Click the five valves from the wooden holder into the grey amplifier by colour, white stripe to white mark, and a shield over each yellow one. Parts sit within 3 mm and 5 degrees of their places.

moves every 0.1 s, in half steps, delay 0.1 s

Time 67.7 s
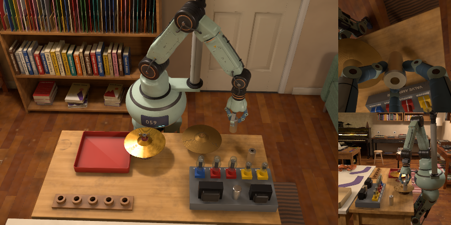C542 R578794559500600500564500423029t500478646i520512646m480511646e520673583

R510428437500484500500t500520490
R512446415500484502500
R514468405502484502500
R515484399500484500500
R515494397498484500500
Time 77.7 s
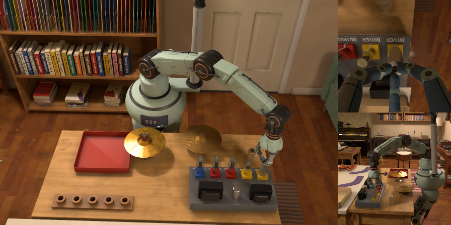C542 R604795498500600499585499448012t500486646i512507646m488507646e541713554

Rt500508497i490494495m510494495
Rt500510495i488492493m513492493
hold
R500500500
hold
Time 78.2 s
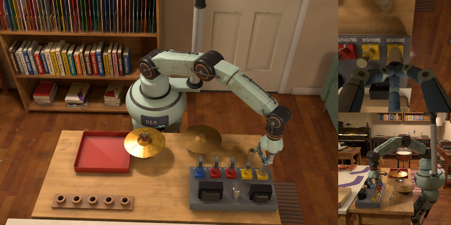C542 R604795498500600500585500448000t500492644i506503643m494503643e541713554

R500494502t500494503i506504504m494504504
R500484502
R500482500i505504503
R500490500m497502501
Ri501501500
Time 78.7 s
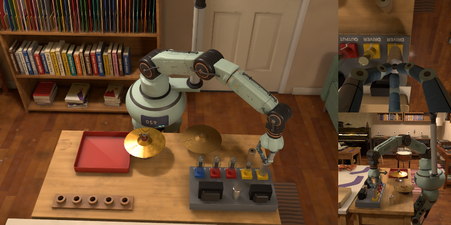C542 R604793498500600500585500448011t500486647i511507647m489506647e540712554

hold
hold
R495494517t500489500i510506500m490506500
R489488539t500477500i520512500m480512500
R480482563500496500500t500477500i520512500m480512500
R476478583500492500500i514508500
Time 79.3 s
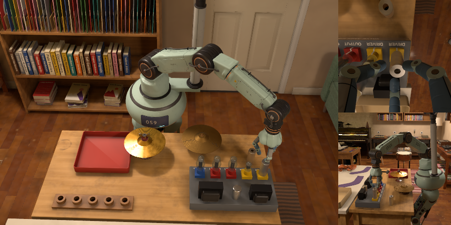C542 R602791504500600500586500448042t500470647i524514647m475514647e539707556

R480480596500492500500
R486492597502492502500
R495526582502492502500
R501564561502492500500
R502588535502492500500
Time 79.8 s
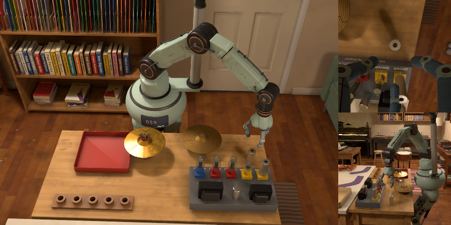C542 R598794529499600499590500456063t500460647i534520647m466520647e534690569

R499590516500492500500
R499574504
R500550500
R500526500
hold
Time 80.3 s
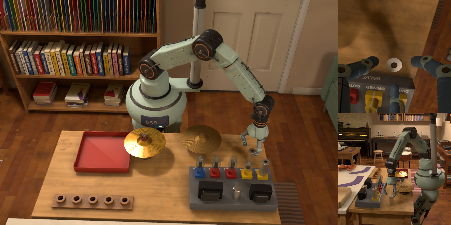C542 R598811531499600499591500459063t500460647i534520647m466520647e539697566

hold
hold
R498516500t500512500i490494500m511494500
R496532499i489494500
R496540499t500513500i489493500m511493500
R498540500t500503499i497498499m503498499
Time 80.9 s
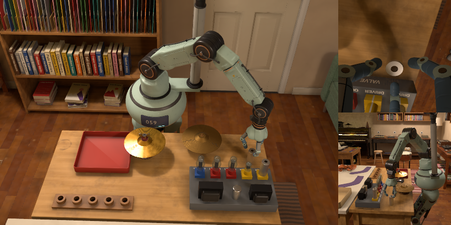C542 R598814531499600499591500459047t500469647i527516647m473516647e540698566

R498530500t500510496i489493495m512493495
R500520500t500503499i497498499m504498499
R500508500t500510497i488493495m512493495
R500506502t500516494i479488490m520488490
Rt500520491i475485486m524486486
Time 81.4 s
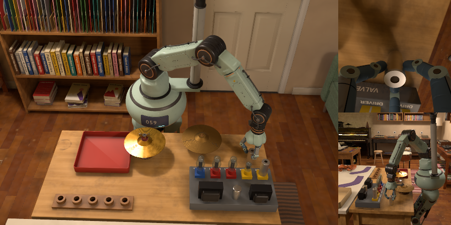C542 R598821530500600499591500459030t500477645i521512645m480511645e542702564

hold
hold
R500500502
R500484500
R500462500
R500434500500502500500
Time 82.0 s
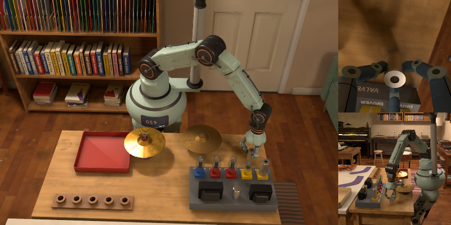C542 R598819530499600499591500459029t500478646i520512645m481511645e540700565

R500414500
R500402500500504500500
R500398498502506500500
R499398494502508500500
R495404483500506500500
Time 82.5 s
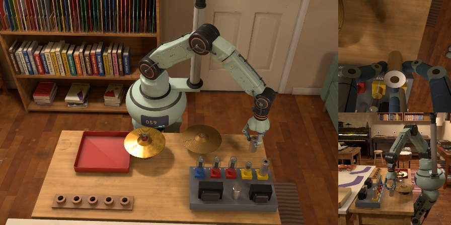C542 R598794530500600500590500456029t500478646i520512645m481511645e533688570

R485422459500506500500
R476442431500506500500
R469468413502506500500
R467486406500506500500
R468500409500506500500
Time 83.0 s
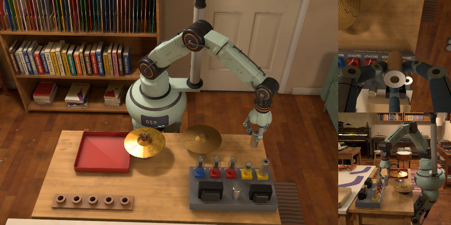C542 R592778515500600501587500450029t500478646i520512645m481511645e528688564

R471506415
R478520441500502500500
R489526470
R496518489
Ri477484486m524488486
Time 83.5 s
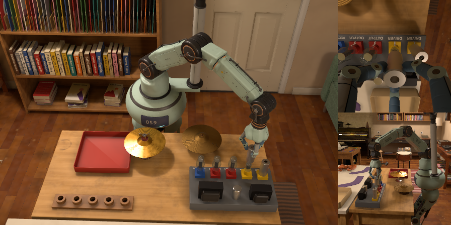C542 R586782498500600501586500448029t500478646i520512645m481511645e528695557

R500500500
hold
hold
R502500500498500502500
R502504500
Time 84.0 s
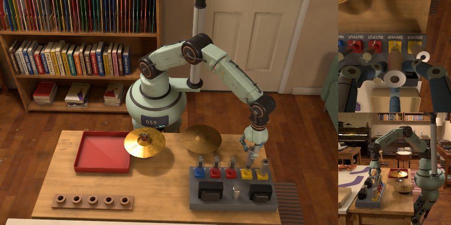C542 R586782498500600500586500448029t500478646i521511645m482511645e528695557

R502518502500500502500
R500532500
R500542500
R500548500
R500550500
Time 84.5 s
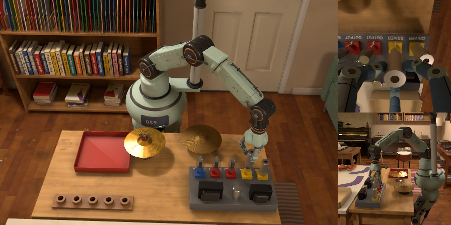C542 R587790498499600500586501448029t500478646i521511645m482511645e530698555

R500550500t500520490i476485486m522487487
R500544500
R500532500
R498524500
R498516500
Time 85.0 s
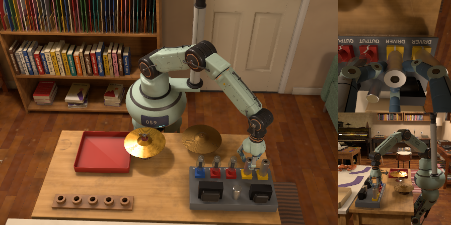C542 R587801498499600500586501448029t500478646i520511645m482511645e531702553

R500508500
hold
R500504500
hold
Rt500515493i481489490m517490491
R500502500t500505498i493496497m506496497
Rt500499500i501500500m499500500
R500500500t500497500i503501500m498502500
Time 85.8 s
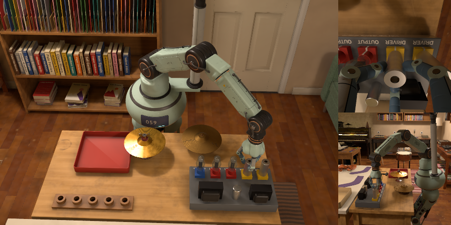C542 R586802498499600500586501448031t500476646i521512646m480512645e531702553

R500498500t500496500i503502500m497502500
R500494500i502501500
R500488500m498501500
R500478500t500498501i501501501m497501501
R502468500i501501501m497501501
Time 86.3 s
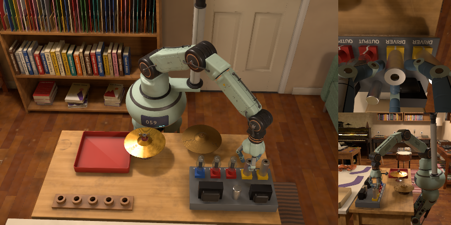C542 R586799498499600500586501448039t500472646i524514646m477514646e531701554

R502468500t500498501i501501501
R500474500t500499500i501501500
R500484500
hold
hold
